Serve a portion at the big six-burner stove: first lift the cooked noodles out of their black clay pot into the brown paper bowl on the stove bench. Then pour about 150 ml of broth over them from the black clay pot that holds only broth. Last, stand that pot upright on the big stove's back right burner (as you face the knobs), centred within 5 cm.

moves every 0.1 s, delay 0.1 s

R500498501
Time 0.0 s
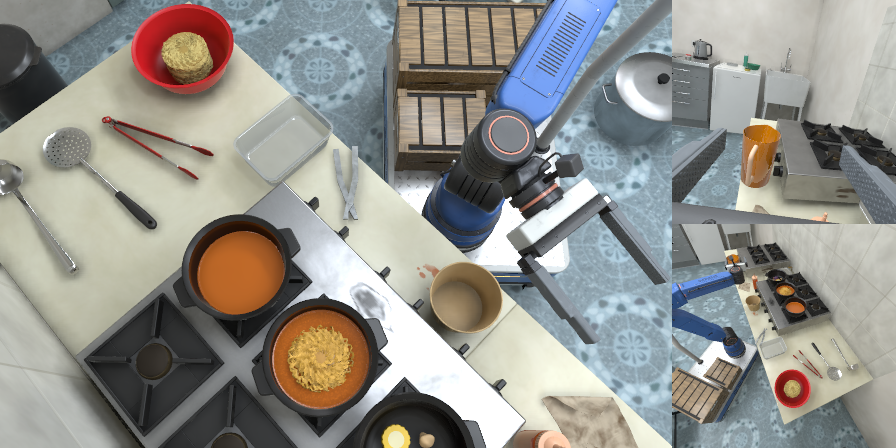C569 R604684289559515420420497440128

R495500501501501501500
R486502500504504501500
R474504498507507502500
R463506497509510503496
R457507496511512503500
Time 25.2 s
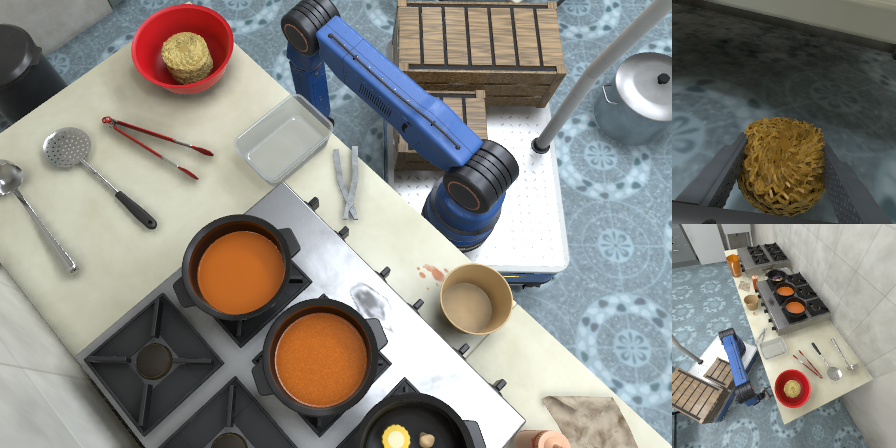C569 R454939442451550428417500556074

R516484532501497499500
R515484530501497499500
R512487524501498499500
R508490518501498499500
R504494509
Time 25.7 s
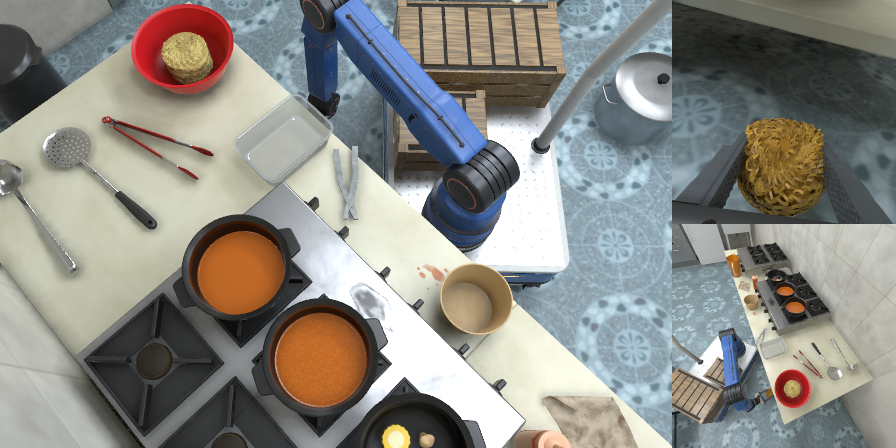C569 R462932458456553428415500552074

hold
R500498500
hold
hold
hold
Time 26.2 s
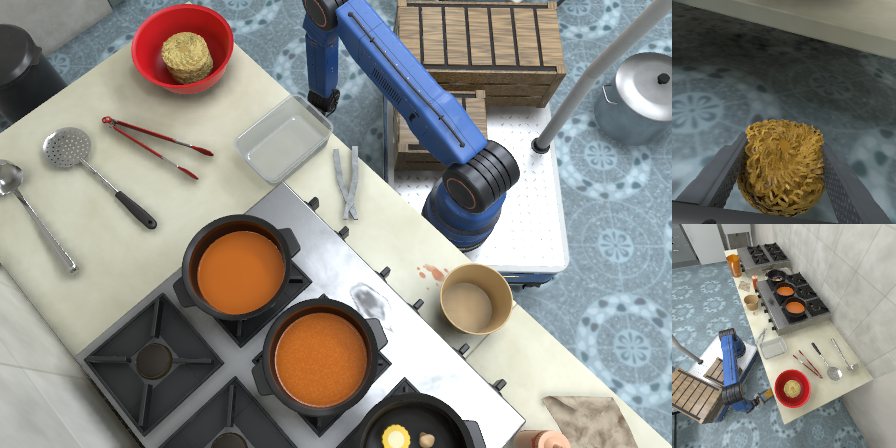C569 R462931460457553427414500551074

hold
R500497499
hold
hold
hold
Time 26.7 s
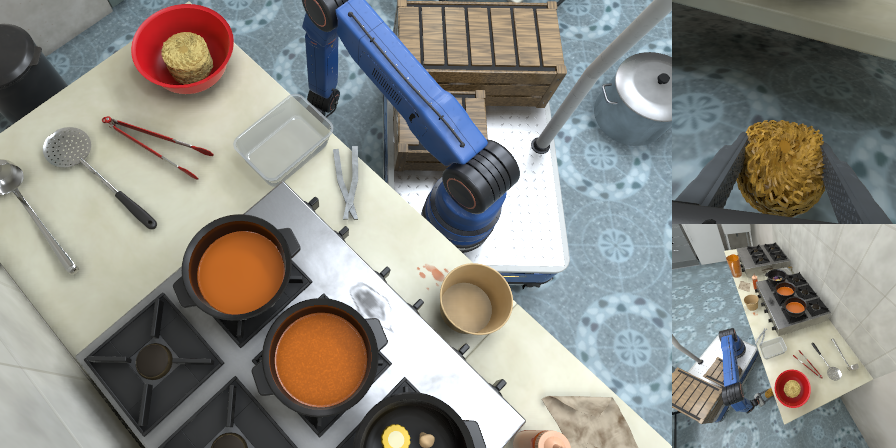C569 R462931459457553427414500551074

hold
R502491504500501500500
R503484510501501500500
R504475517501502500500
R505469521501502499500
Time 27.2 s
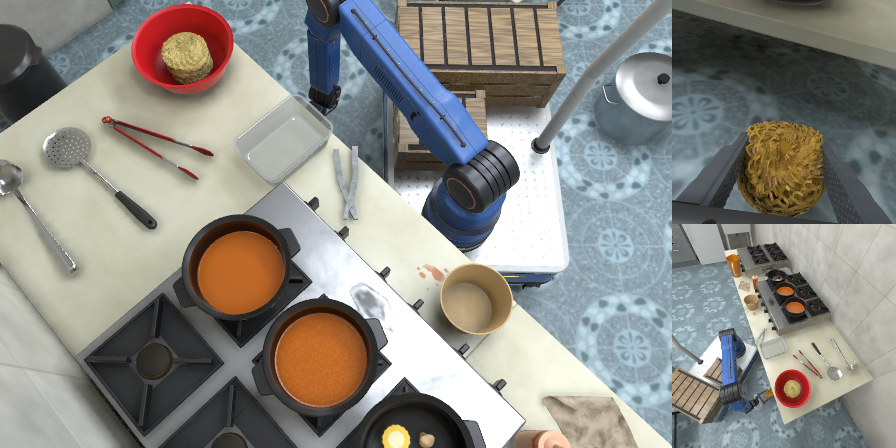C569 R463927462456554428415500552074

R506462525502502498500
R506458528502502498500
R507455528502503499500
R506454525502503499500
R506452522502503499500
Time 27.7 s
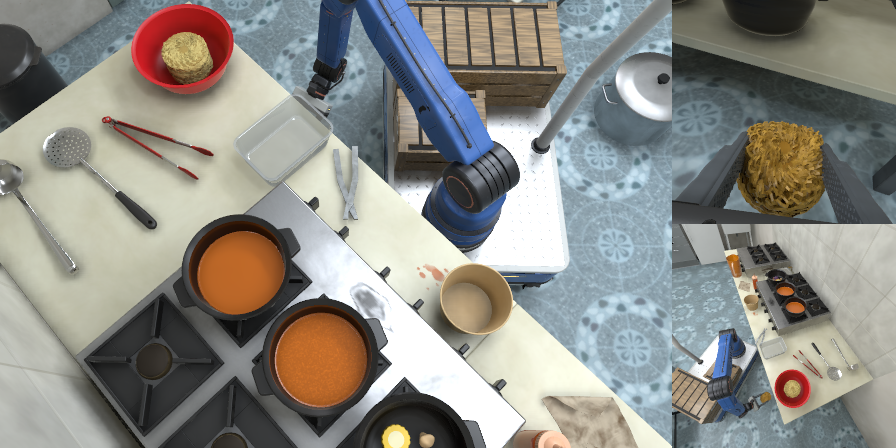C569 R466906476453558433418500557074

R506451518502503499500
R506449513501503498500
R505448509501503498500
R504448505501503499500
R504448502501503500500
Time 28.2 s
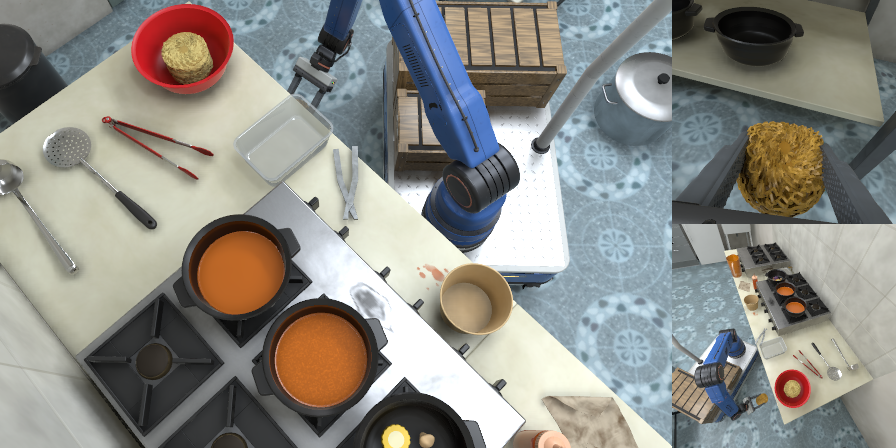C569 R469879484451562438422500562074

R504447501501503500500
R504447501501503499500
R504447500500503499500
R504447500500503499500
R505447501501502499500
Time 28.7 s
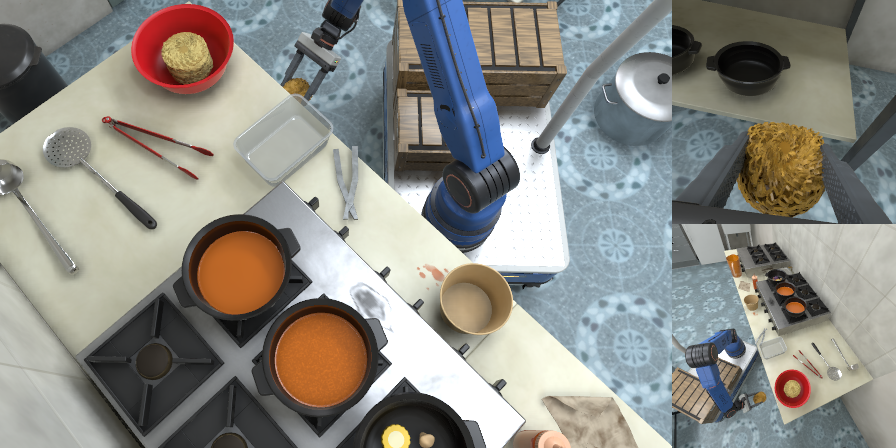C569 R471851485448564443426500567074

R505447501501503499500
R504447500500503500500
R504447499500503500500
R504447499501503499500
R505447498501503499500
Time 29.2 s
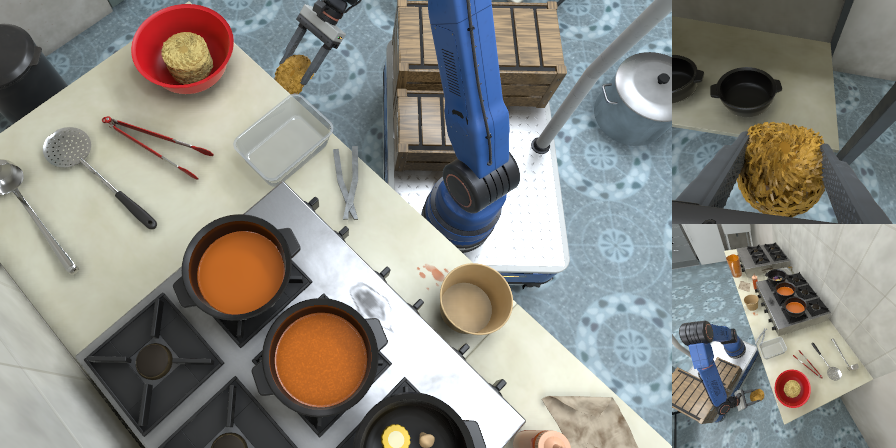C569 R473823485446566448430500572074

R505447496500503500500
R505448495500503500500
R505448494500503500500
R505448494500502499500
R505448493500502499500
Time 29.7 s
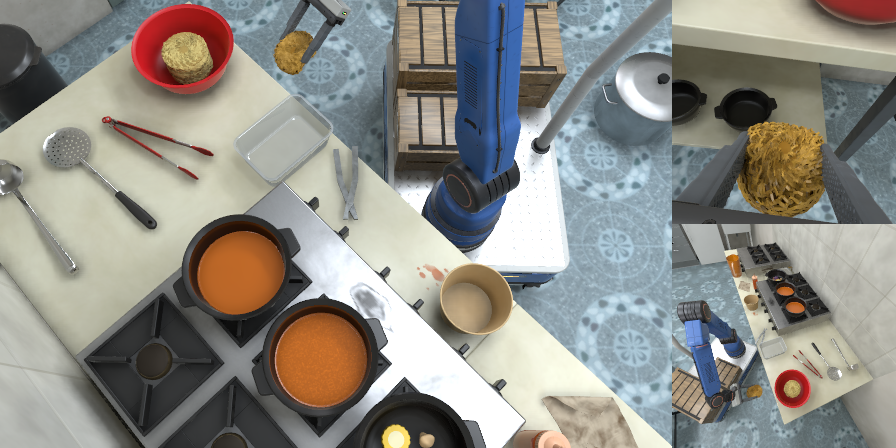C569 R476796482444568452435500576074

R505448492500503500500
R506448490500503500500
R506448489500503500500
R506449486500502500500
R506451483501501499500
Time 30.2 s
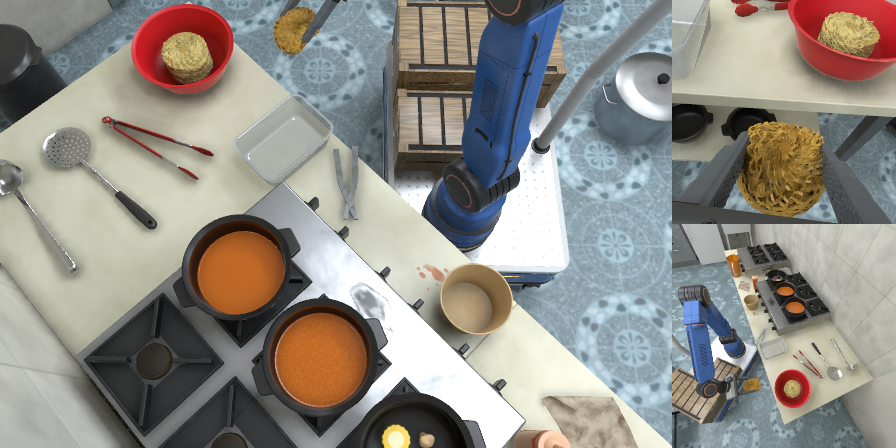C569 R478768477443569456439500579074

R506453479
R506455476500501500500
R507460476
R506466478
R504474483
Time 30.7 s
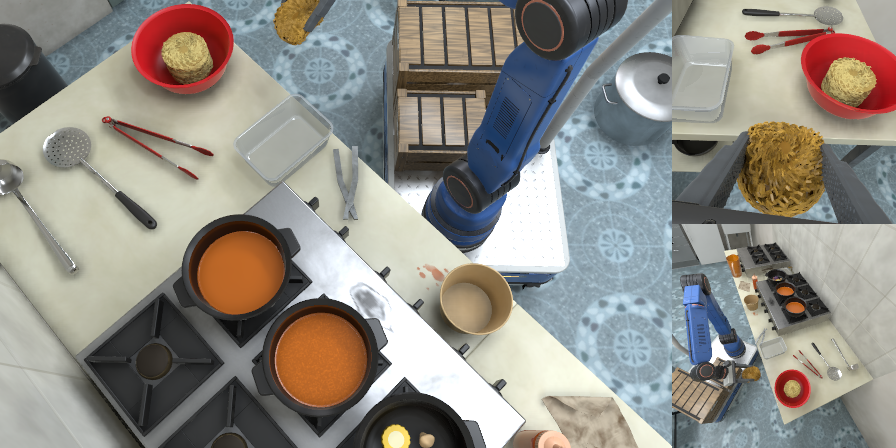C569 R481745464443571458440500580074

R503481488500499500500
R502489494
hold
R501498501
hold
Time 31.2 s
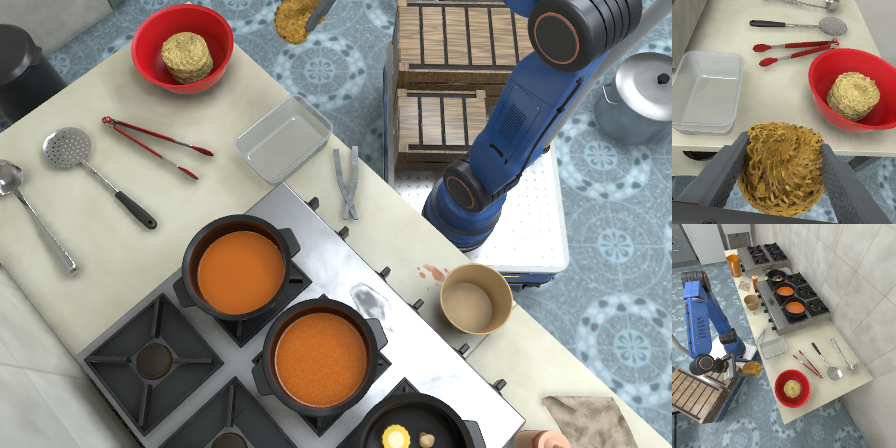C569 R482739460444571458440500580074

hold
hold
R502498502
R502498503
hold
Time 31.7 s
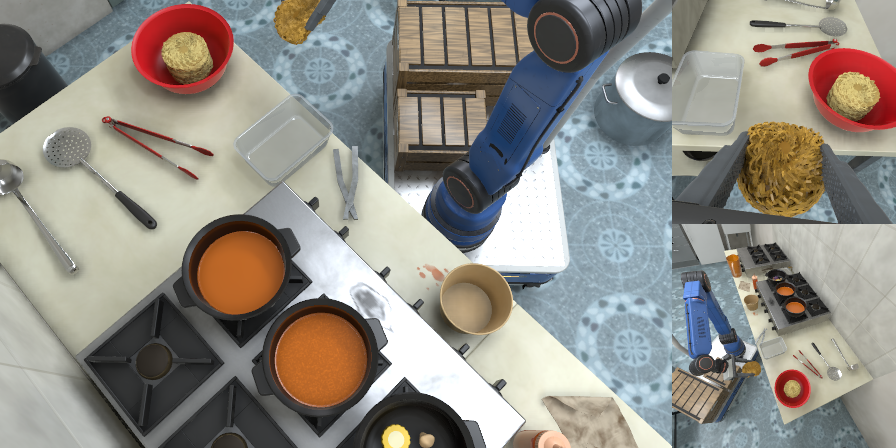C569 R482739460444571458440500580074

hold
hold
R501497494500499500500
R501496486500498500500
R502495478500497500500
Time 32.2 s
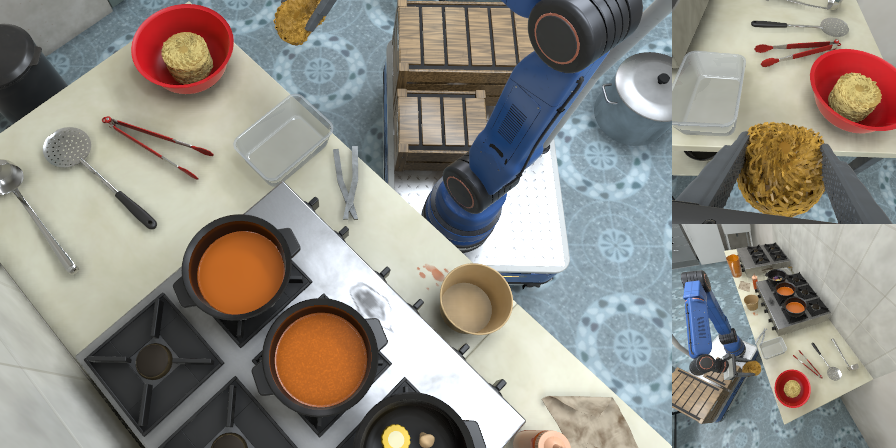C569 R482738458444571457439500579074

R502494471500496500500
R503492464500494500500
R503492458500493500500
R503491455499493500500
R503490454499493500500
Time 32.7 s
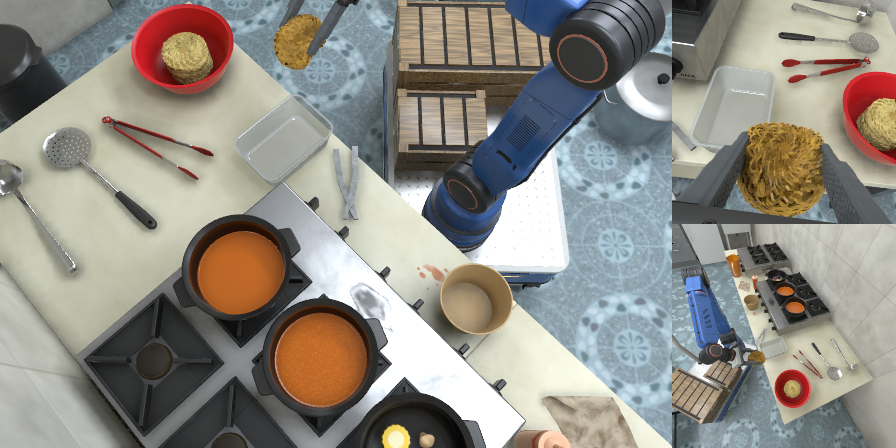C569 R483736439449572452432499573074

R503491453500492500500
R505492453500492500500
R507491453500491500500
R508492453500491500500
R510493453499491500500
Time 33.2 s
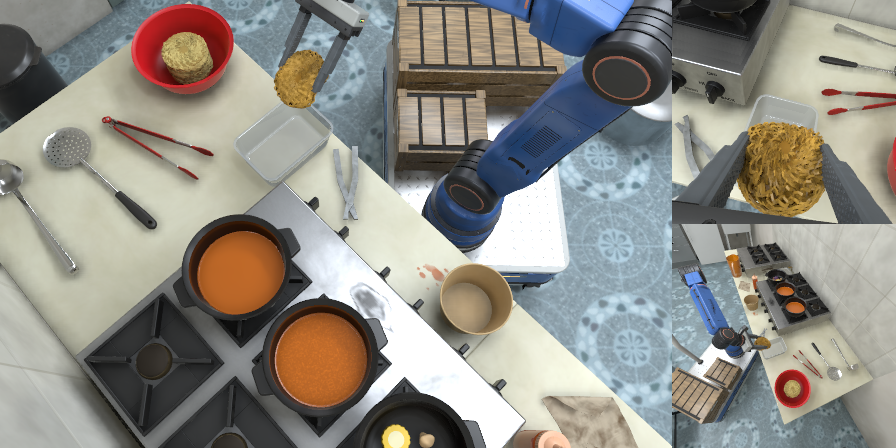C569 R486732413457573446421499562074

R512493454499490500500
R514494454500489500500
R516494455501489500500
R518494455501489500500
R520495456500488500500
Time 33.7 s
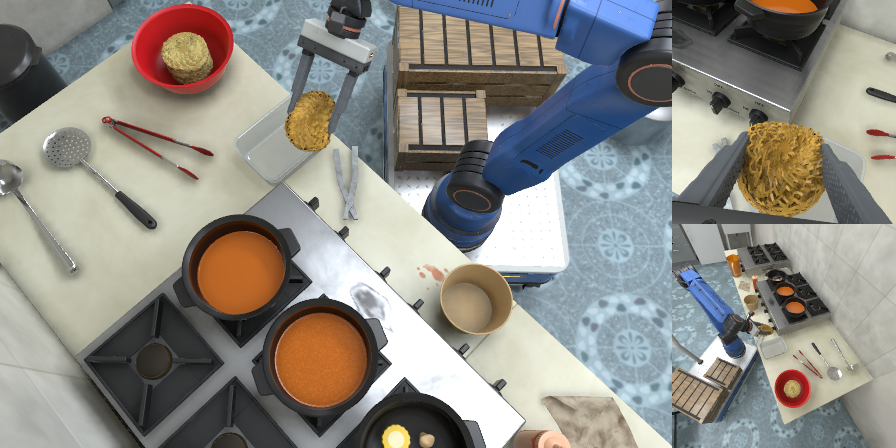C569 R493731387468574441411499546074

R522496457500488499500
R523497458501488499500
R525498458501488500500
R526498459501488500500
R528498461501488499500
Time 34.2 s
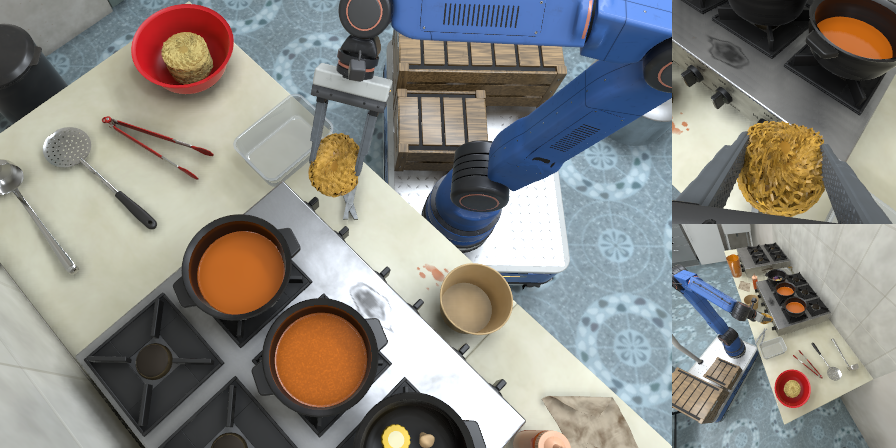C569 R505730363483576438403499525074

R529498462501488499500
R531499463501488500500
R533500464502489500500
R535501466502490500500
R536502468502490500500
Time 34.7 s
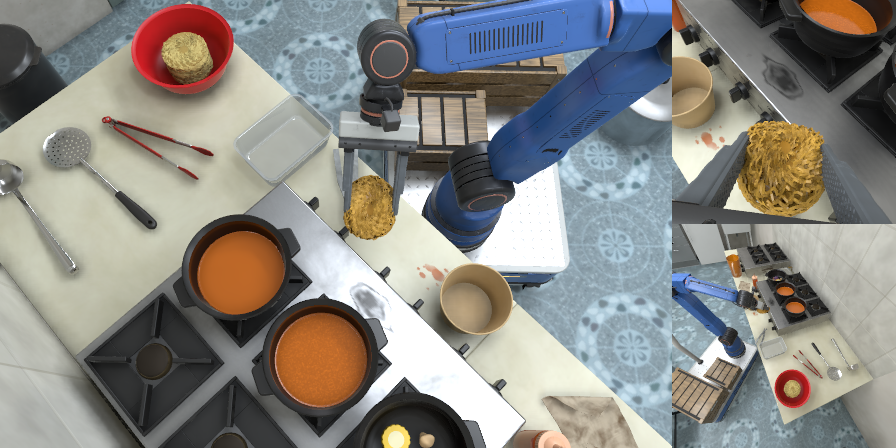C569 R522731342497579439400499504074

R537503470502491499500
R538502472502492499500
R539503474502492500500
R540504475503492500500
R539504476503493500500
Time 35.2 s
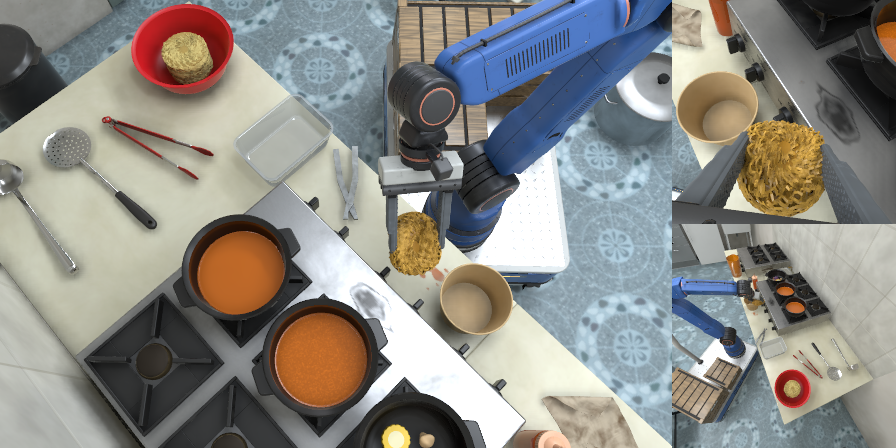C569 R543735326506583444401499488074

R538503478502494500500
R538503478502493500500
R538503478502493500500
R534503480502494500500
R529502484502495500500
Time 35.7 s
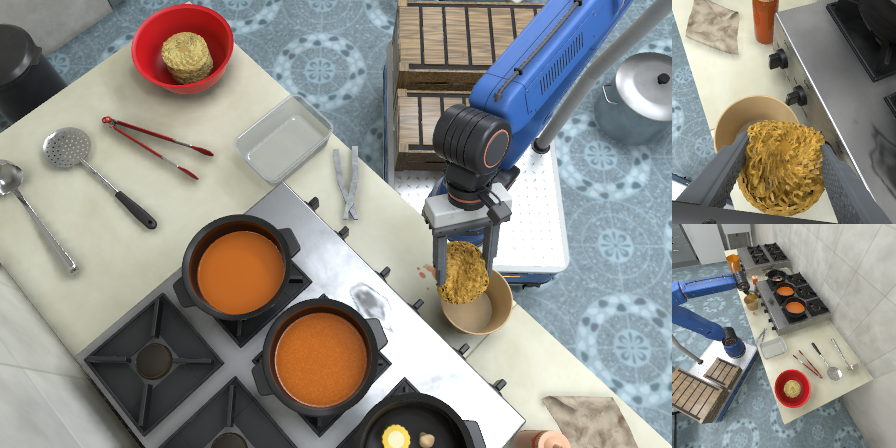C569 R563738314511586451403499476074

R522501487501496499500
R517500490501497499500
R510499495
hold
hold
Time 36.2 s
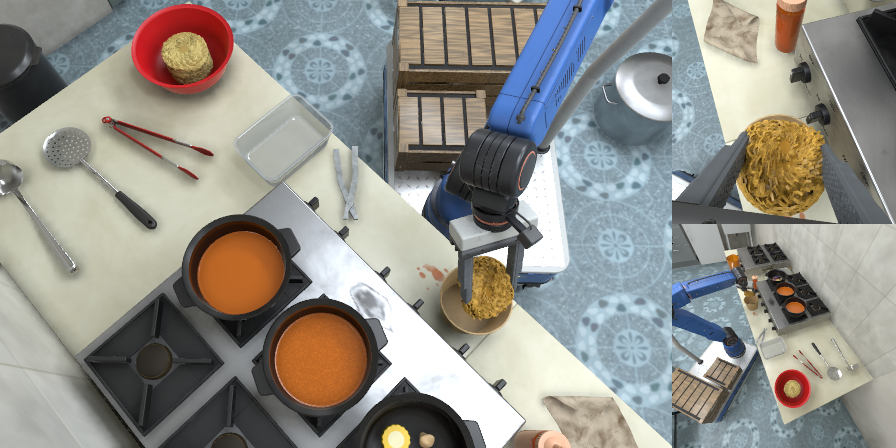C569 R573739309514588454404500471074

hold
hold
R500497500
hold
hold
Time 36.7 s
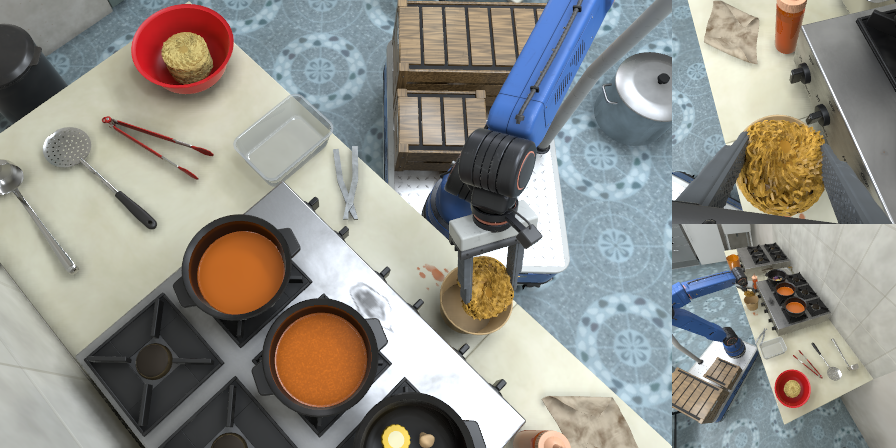C569 R572739308514587454404500471074

hold
R500507501
R500517500501500500500
R501524500
R501527500501500501500
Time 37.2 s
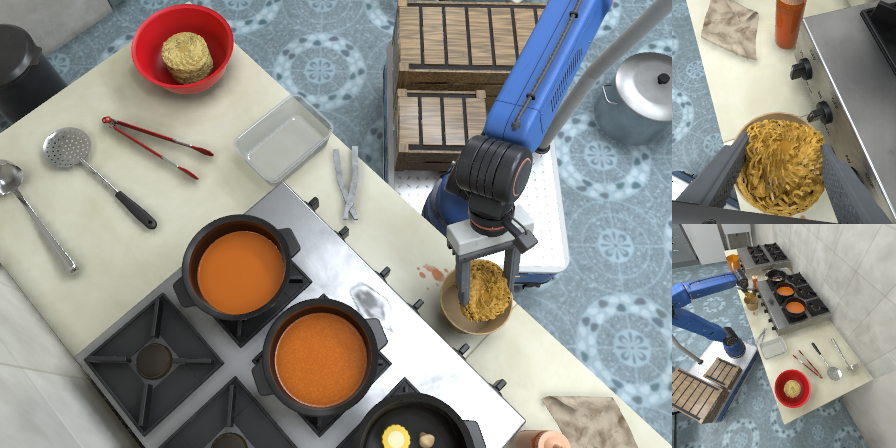C569 R572745308514588455404500471074

R501528500
R500527501
R500524502
R500520501
R501515501
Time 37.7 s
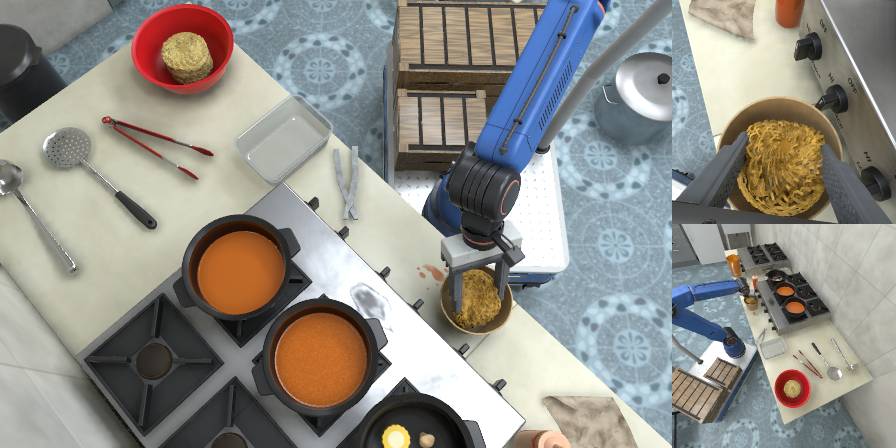C569 R572761308514588455404500471074

R501511501
R500510502
R500510501500500500516
R501506501
hold
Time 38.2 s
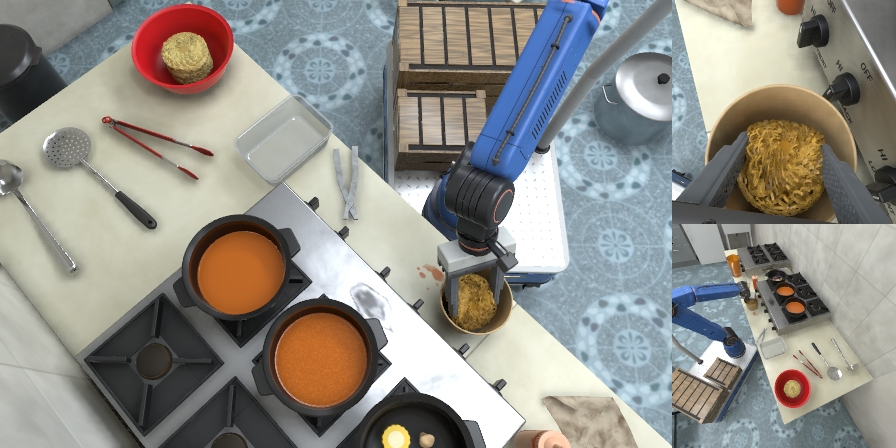C569 R572768308514588455404500471075

R500497501
hold
hold
hold
hold
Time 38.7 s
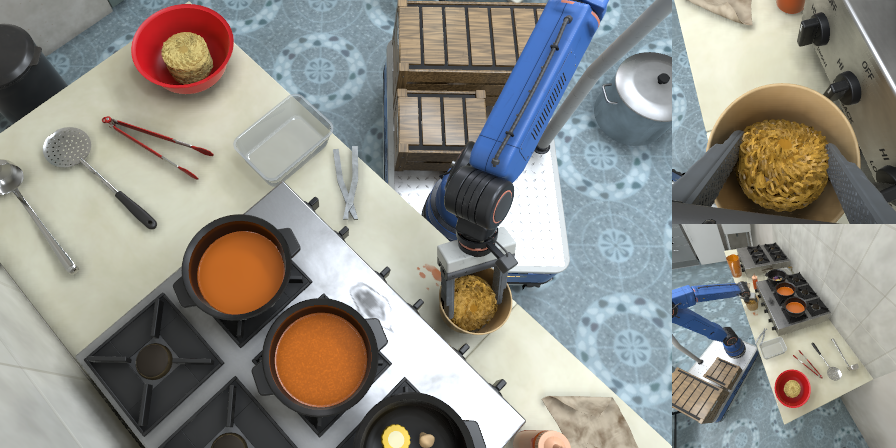C569 R572768308514588455404500471089

hold
hold
hold
R501492501
R501487501500500500510
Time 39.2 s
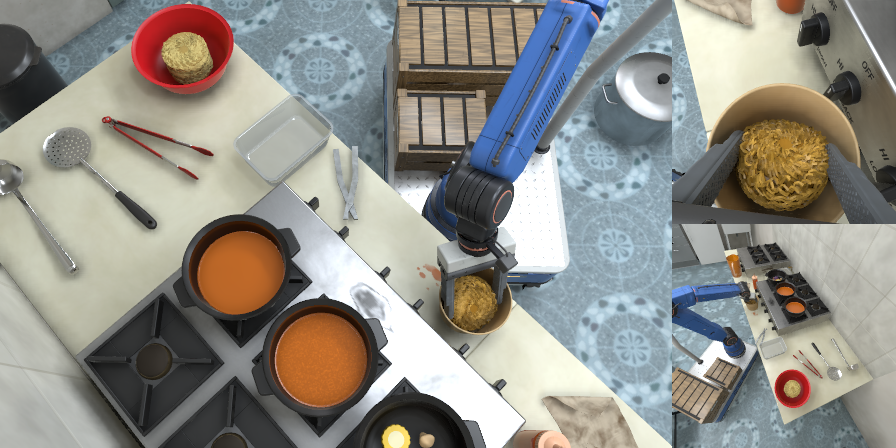C569 R572768308514588455404500471089

R500485501
R500486502
R500490502
hold
hold
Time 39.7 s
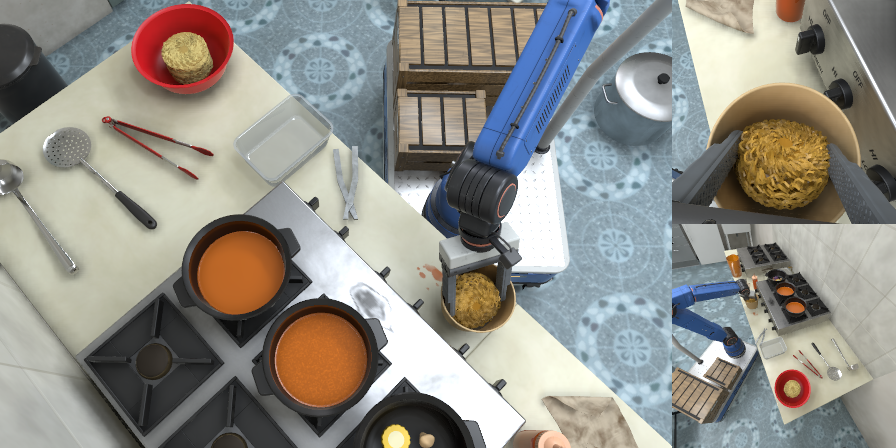C569 R572763308514588455404500471092

hold
hold
hold
hold
hold
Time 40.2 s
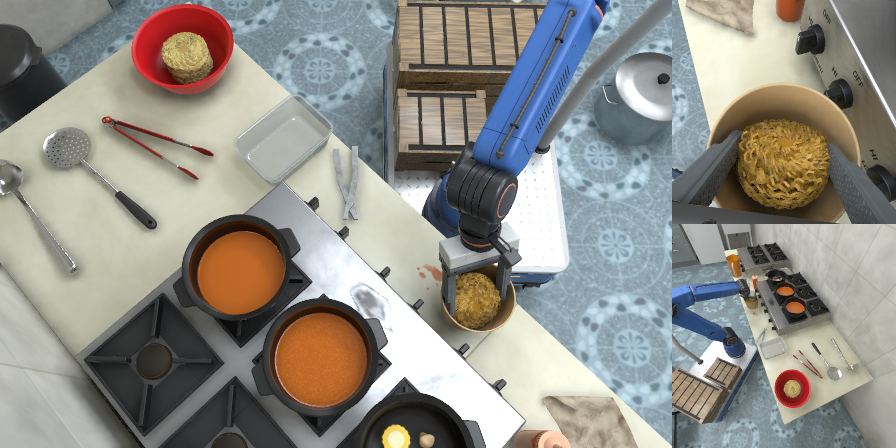C569 R572763308514588455404500471092

hold
hold
hold
hold
hold
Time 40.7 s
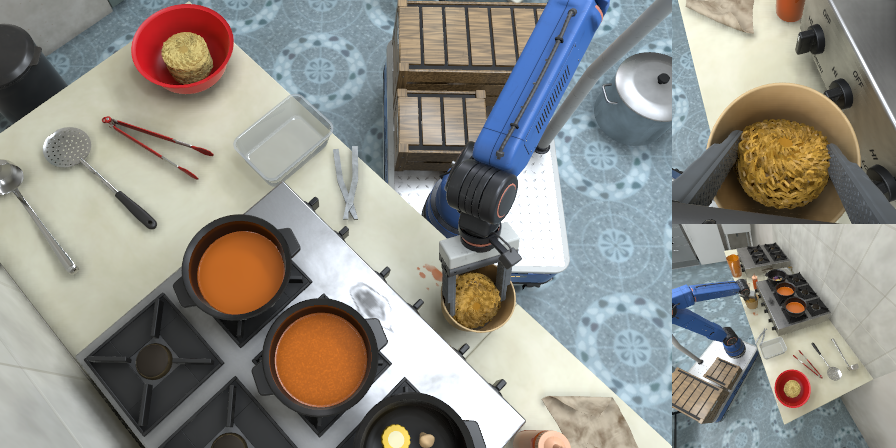C569 R572763308514588455404500471092

hold
hold
hold
hold
hold
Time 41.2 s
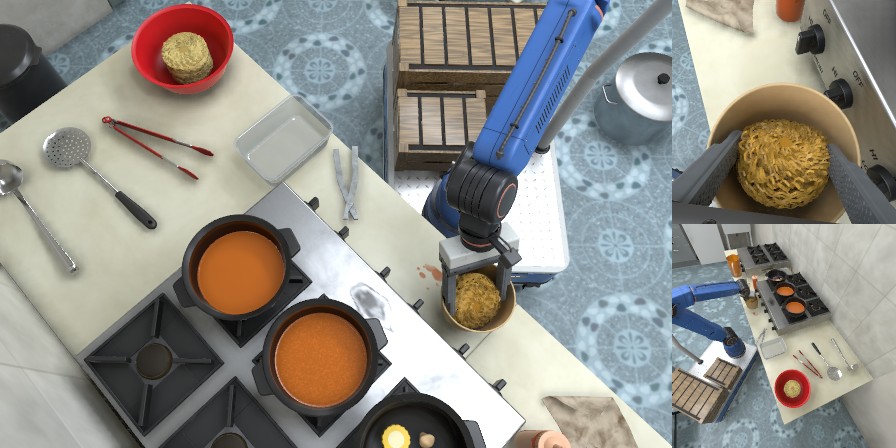C569 R572763308514588455404500471092

hold
hold
R501503500
R501508500
R501509500
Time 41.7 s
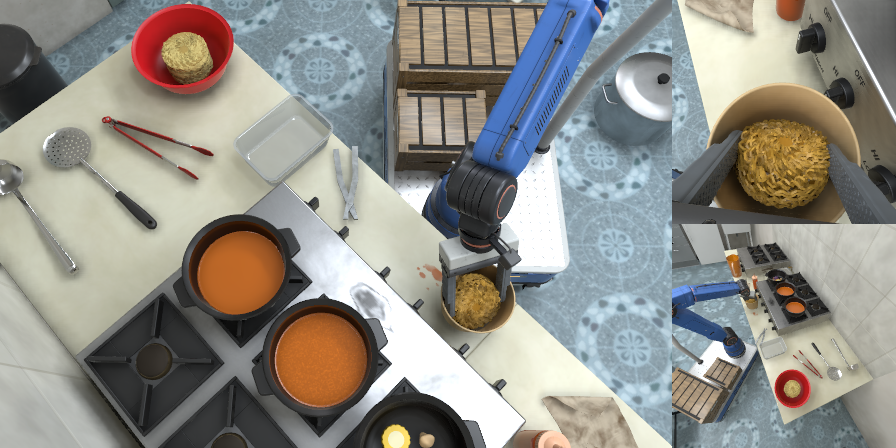C569 R572764308514588455404500471092

R500506500
R500503501
R500501501
hold
hold
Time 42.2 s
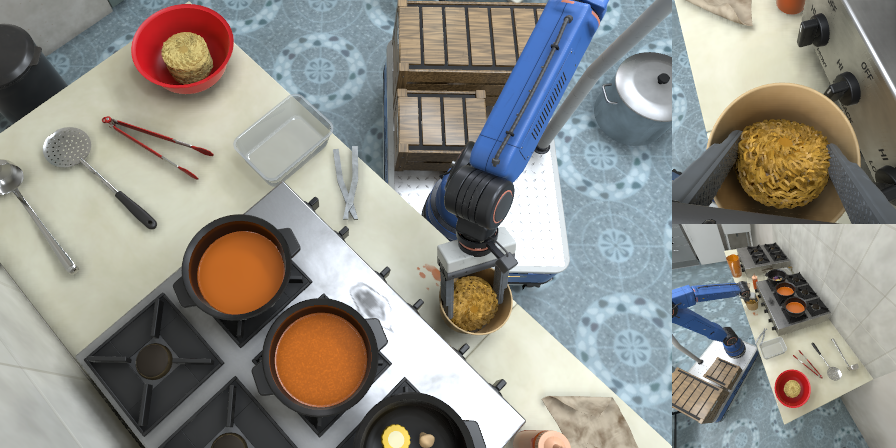C569 R572768308514588455404500471092

R501498501500500500490
hold
hold
hold
hold
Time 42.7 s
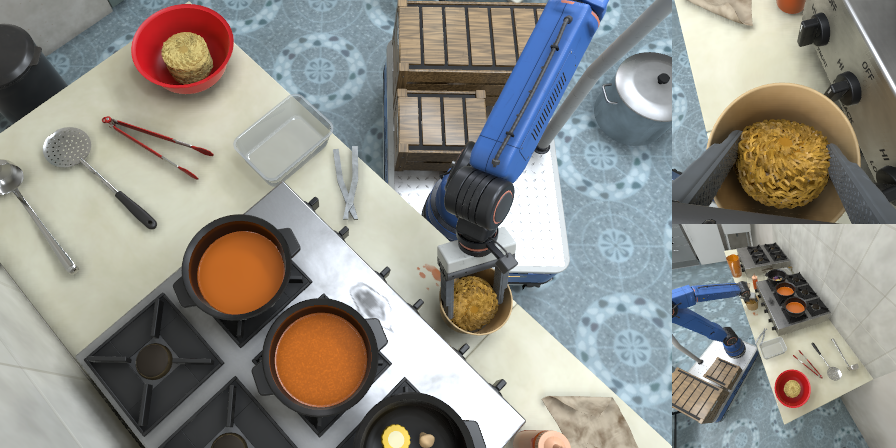C569 R572768308514589456404500471084

hold
hold
hold
R500492501
R500487501
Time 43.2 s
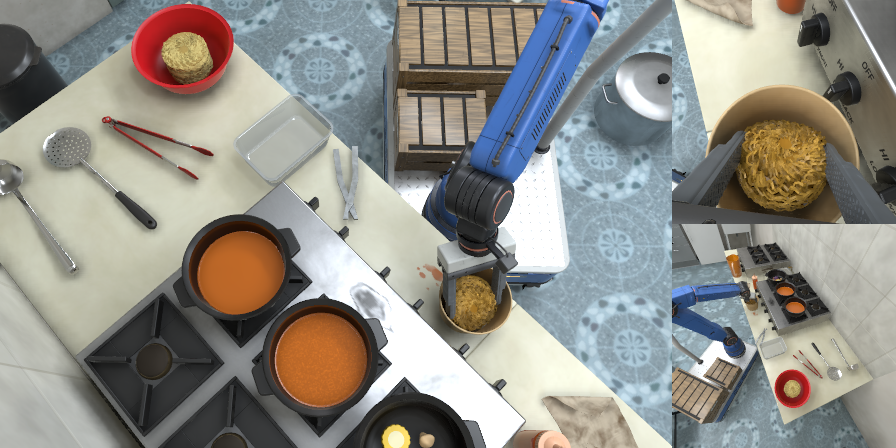C569 R572768308514589456404500471084

R500484502
R500484502
R501489501
R501495501
hold
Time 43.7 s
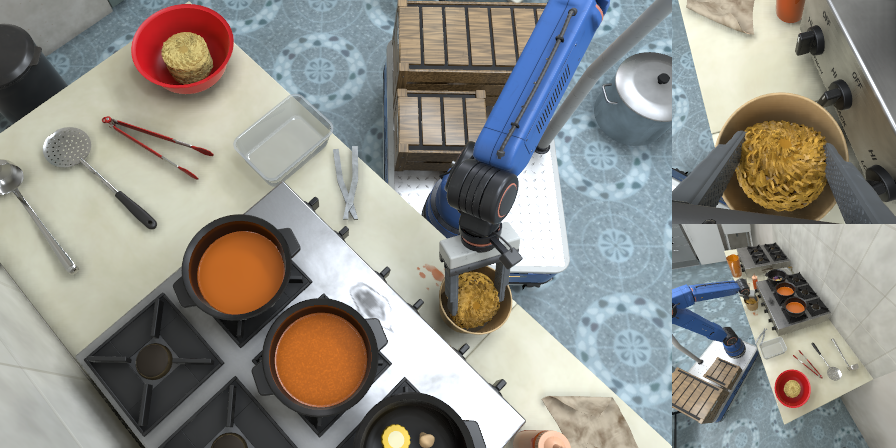C569 R572762308514589456404500471083

hold
R501498501499500500519
hold
hold
R500498501
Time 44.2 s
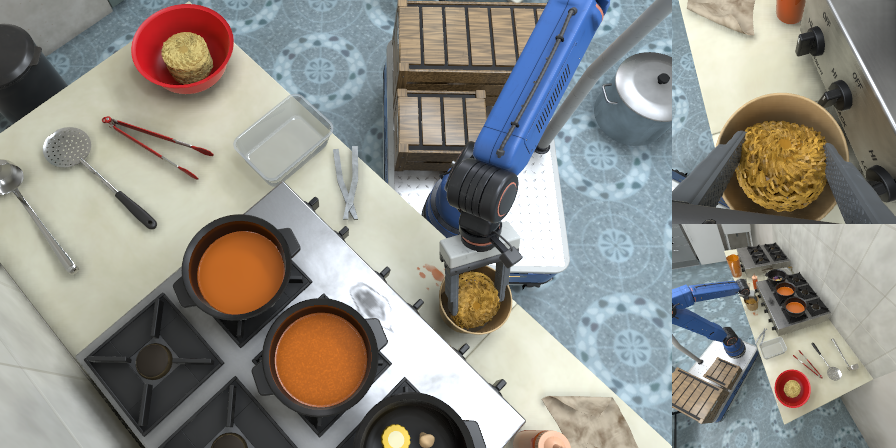C569 R572762308514588455404500471083

hold
hold
hold
hold
hold
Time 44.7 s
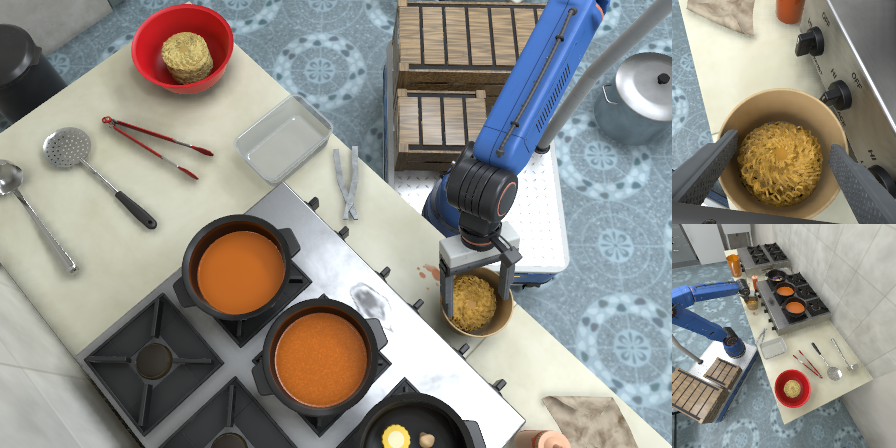C569 R572762308514588455404500471102

hold
hold
R501489501500500500497
R501477501500500500493
R500464500
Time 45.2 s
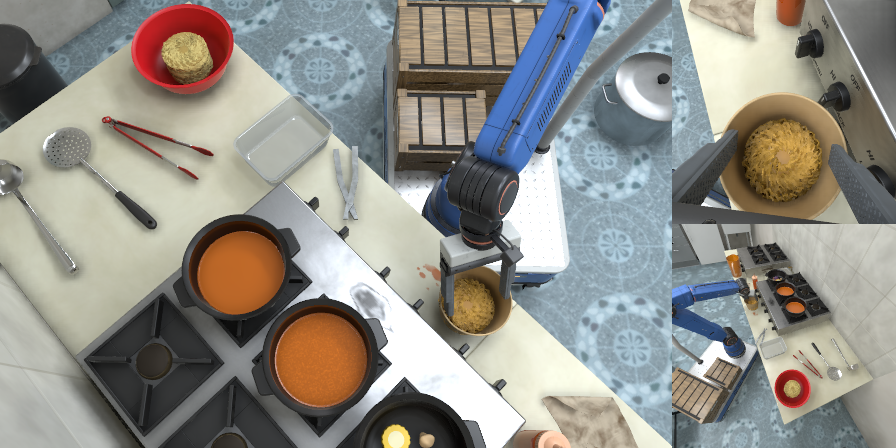C569 R572759309514588455404500471102

R500456501500500500488
R498451501
R495449501500501501495
R487451501500503501500
R479454502500504501495
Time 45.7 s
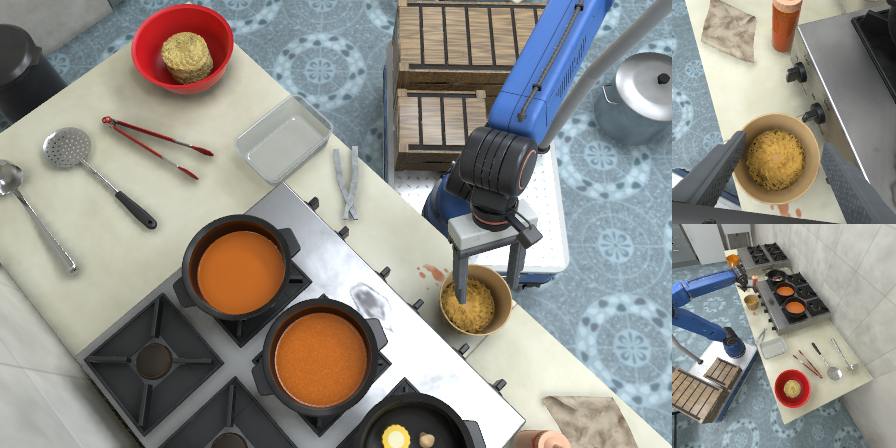C569 R570735309512588455404499472085

R470459502500506502500
R463464502500507502495
R458470502500508502500
R454475502501509503493
R451481503501509504500
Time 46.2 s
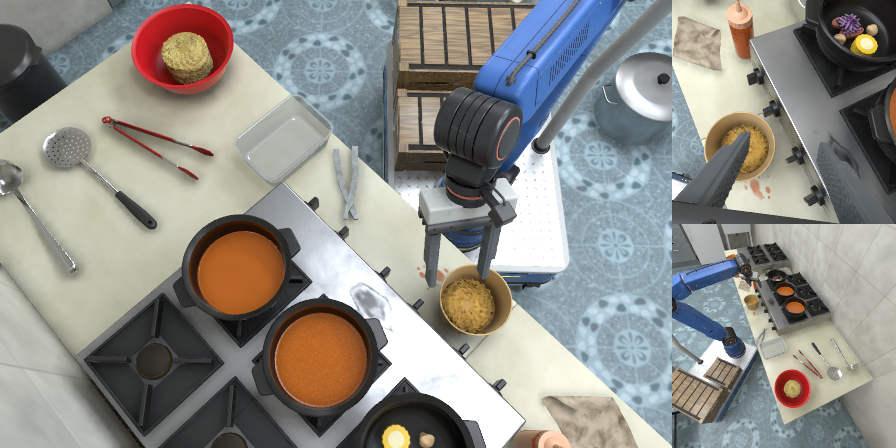C569 R551715309504589454401497484068

R449488503500510504493
R448494503500510504500
R448499503501510504493
R447502503501511504500
R447502503500511504493
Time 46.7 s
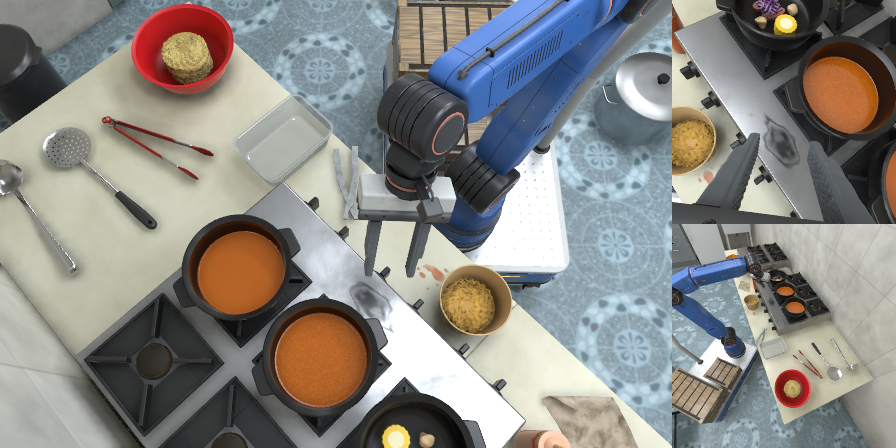C569 R523711310491589456400491502054

R448502503500510504500
R448502503500510504494
R449502503500510504500
R452502503501510504497
R462501503501508503500
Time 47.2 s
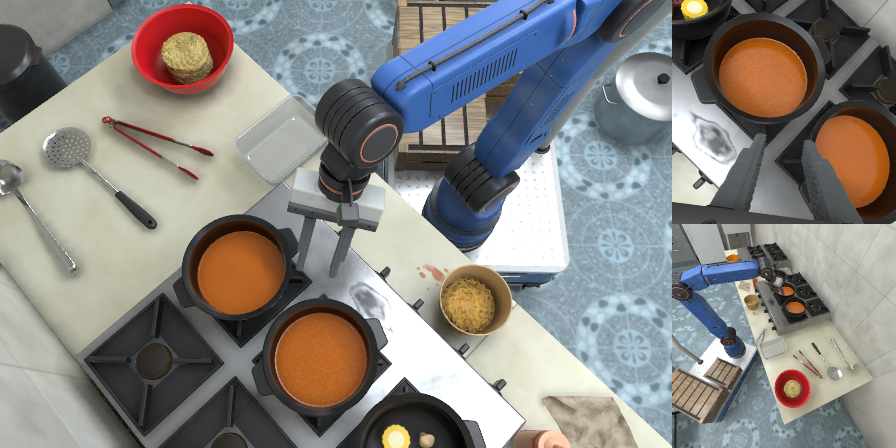C569 R494713311478589459403486521038

R474500502500505503500
R487499501500503502500
hold
hold
hold
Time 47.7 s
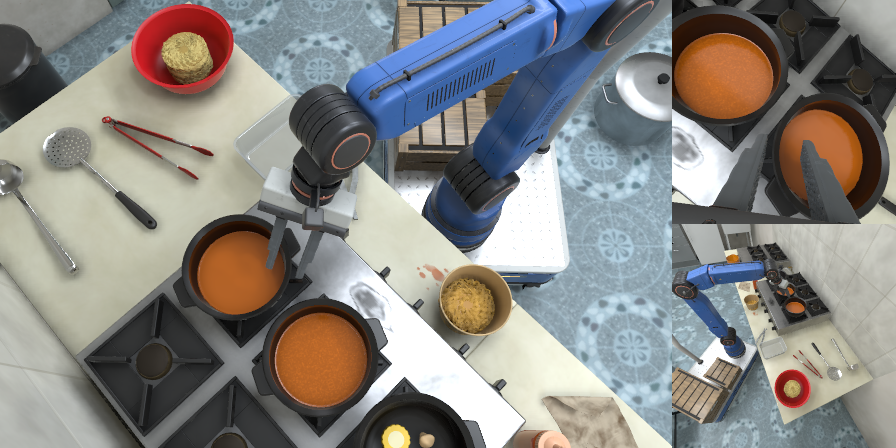C569 R484714312473588462405483527038

R501498501
hold
hold
R502498501
hold
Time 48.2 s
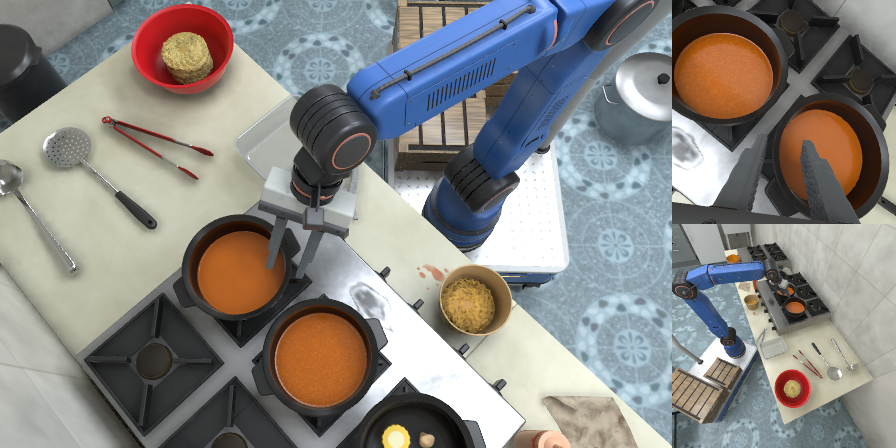C569 R484714312473588462405483527038

hold
hold
R499508498499500500497
R496519495499500500497
R495529494
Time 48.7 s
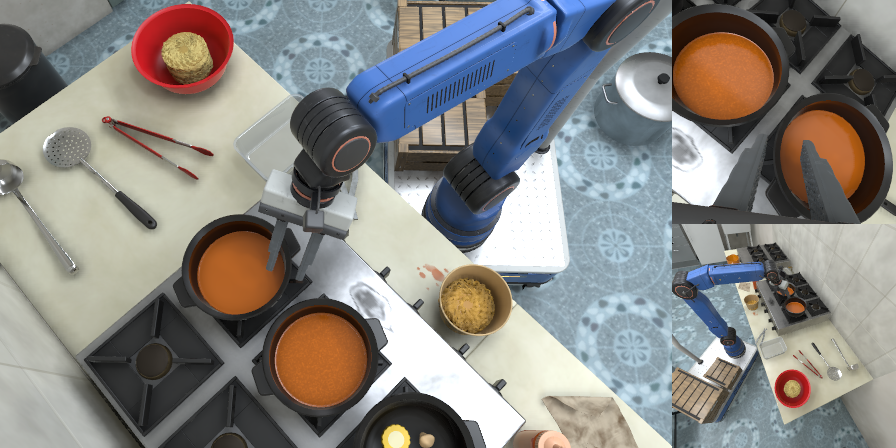C569 R484717311473588461405483527038

R495532495
R496528497
R497521498
R498516499
R499512499
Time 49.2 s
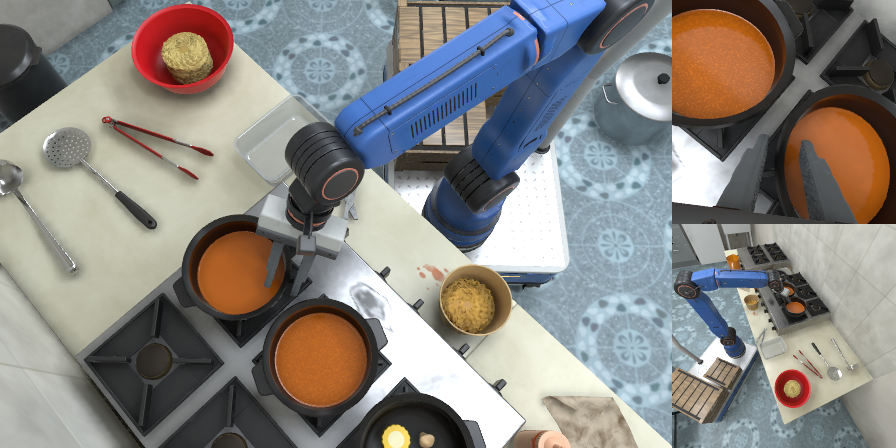C569 R481732309473588461405483527035

R500506500
hold
hold
R501497501500500500465
hold
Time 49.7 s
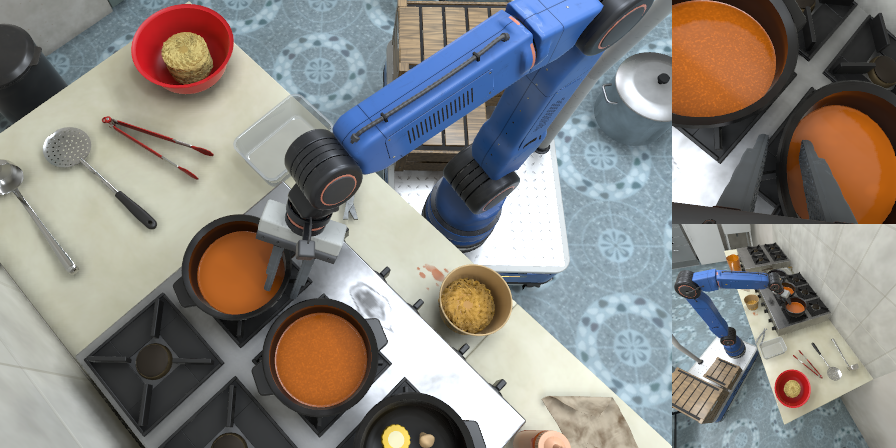C569 R481735308473588461405483527035

hold
hold
hold
hold
hold
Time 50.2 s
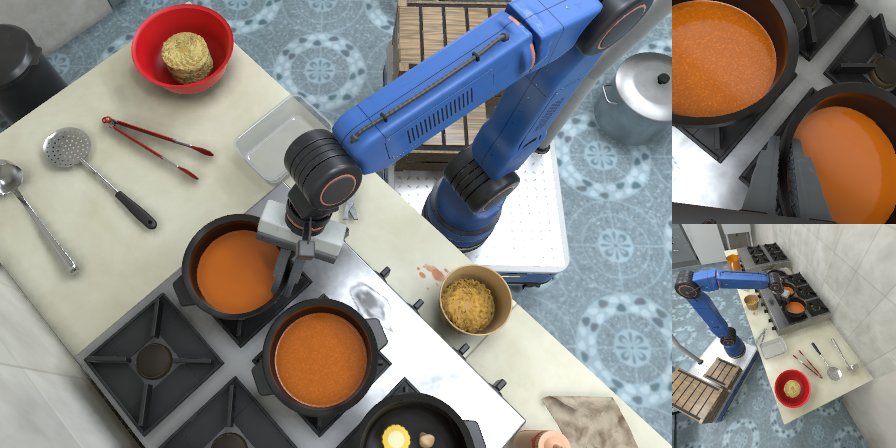C569 R481735308473588461405483527011

hold
R500494501500501502500
R500489501501501503500
R500485502501501504500
R500483502501500505500
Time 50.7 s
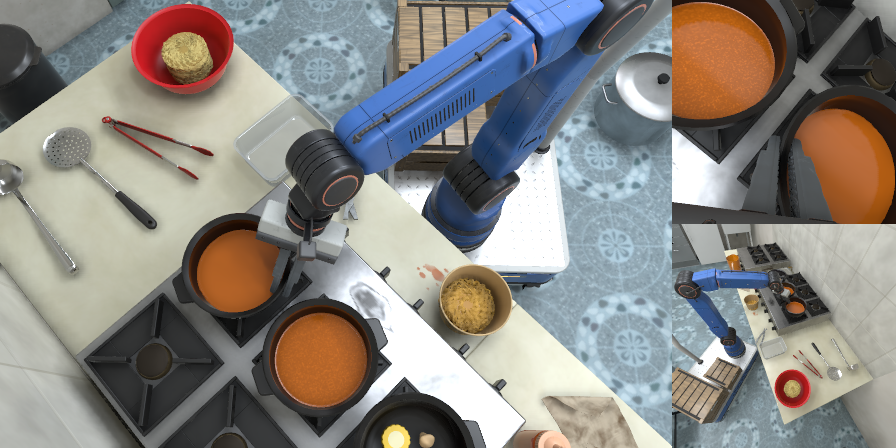C569 R480733308471588462406481527011

R500483502501500506500
R499483502502500507500
R500487502
hold
R501492503
